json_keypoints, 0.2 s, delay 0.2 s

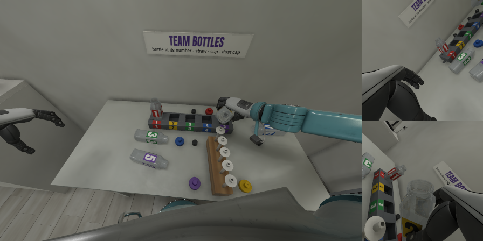R 441 -262 230, 45 1 -89, 74 55 38, 50, tips 15 12 124, 21 77 125, 4 78 125. L 397 373 293, 0 0 -100, -90 43 0, 85, tips 15 3 124, 21 -97 125, 4 -97 125. Base. Camera 127 -13 622, 61 -11 -78, -18 -98 0
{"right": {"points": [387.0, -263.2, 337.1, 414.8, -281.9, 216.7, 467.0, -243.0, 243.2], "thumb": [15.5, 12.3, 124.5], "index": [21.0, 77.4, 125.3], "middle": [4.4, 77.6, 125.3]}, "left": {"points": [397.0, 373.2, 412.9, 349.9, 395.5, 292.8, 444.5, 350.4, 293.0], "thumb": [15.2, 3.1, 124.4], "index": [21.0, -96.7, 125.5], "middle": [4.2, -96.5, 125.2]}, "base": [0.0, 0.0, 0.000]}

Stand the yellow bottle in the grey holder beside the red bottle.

{"right": {"points": [445.1, -224.4, 357.8, 463.6, -216.2, 236.2, 511.7, -197.9, 257.5], "thumb": [17.2, 36.8, 120.5], "index": [20.3, 62.1, 123.2], "middle": [4.7, 67.4, 123.1]}, "left": {"points": [397.1, 373.3, 412.8, 350.1, 395.4, 292.7, 444.4, 350.5, 293.0], "thumb": [15.5, 2.8, 124.8], "index": [21.0, -96.8, 125.5], "middle": [4.2, -97.1, 125.2]}, "base": [-0.2, -0.1, 0.000]}
